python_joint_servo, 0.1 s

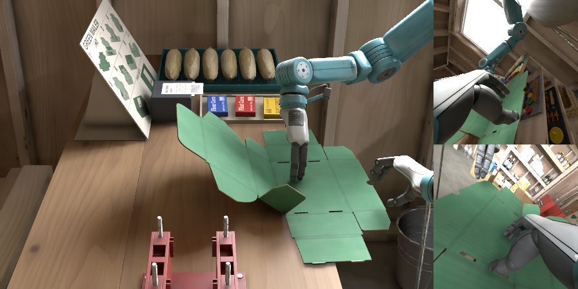R joints 40 17 -39 81 63 -76 -53, 469 -59 17, 0 1 -100, 6 100 1, 65, tips 16 5 124, 21 85 126, 4 86 125. L joints 1 55 -51 127 14 -7 7, 293 78 40, 36 -45 -82, -35 75 -56, 44, tips 15 -18 125, 21 -76 125, 4 -76 125. Torso joints 354. Base. Camera 668 1201 772, -1 -88 -48, -100 0 0
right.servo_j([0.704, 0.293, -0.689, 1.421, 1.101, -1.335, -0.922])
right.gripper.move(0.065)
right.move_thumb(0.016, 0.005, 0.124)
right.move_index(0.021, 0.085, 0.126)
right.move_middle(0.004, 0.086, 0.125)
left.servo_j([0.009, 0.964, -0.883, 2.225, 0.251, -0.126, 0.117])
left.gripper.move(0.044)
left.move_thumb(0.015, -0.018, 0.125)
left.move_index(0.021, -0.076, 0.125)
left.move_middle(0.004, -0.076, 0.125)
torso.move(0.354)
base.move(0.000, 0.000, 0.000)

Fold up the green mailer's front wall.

right.servo_j([0.690, 0.290, -0.693, 1.391, 1.097, -1.315, -0.947])
right.gripper.move(0.050)
right.move_thumb(0.015, 0.013, 0.124)
right.move_index(0.021, 0.082, 0.126)
right.move_middle(0.004, 0.084, 0.125)
left.servo_j([0.027, 0.965, -0.907, 2.219, 0.251, -0.114, 0.110])
left.move_thumb(0.016, -0.018, 0.125)
left.move_index(0.021, -0.077, 0.125)
left.move_middle(0.005, -0.076, 0.125)
torso.move(0.353)
